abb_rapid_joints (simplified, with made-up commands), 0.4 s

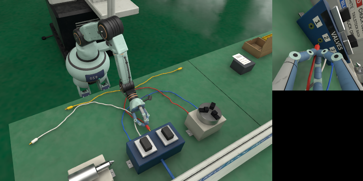R joints -12 44 115 16 -61 55, 633 89 53, 95 -3 -30, 12 -88 47, 1, tips 0 -10 146, 4 2 145, -9 6 147. Torso joints 263. Base. Camera 1093 -252 951, -58 34 -74, 48 88 3
MoveAbsJ [-12.4,43.9,114.9,16.0,-60.7,55.2], v10, fine, tool0;
g_MoveTo 1.1;
Set_thumb [0.0,-10.5,145.9];
Set_index [3.6,1.9,144.5];
Set_middle [-8.9,6.4,146.5];
Set_torso [263.1];
Set_base [0.0,0.0,0.0];

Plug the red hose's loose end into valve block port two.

MoveAbsJ [-11.6,44.6,114.1,14.2,-60.5,55.7], v20, fine, tool0;
g_MoveTo 0.0;
Set_thumb [0.0,-6.5,143.9];
Set_index [-0.4,0.0,142.5];
Set_middle [-1.9,1.4,142.5];
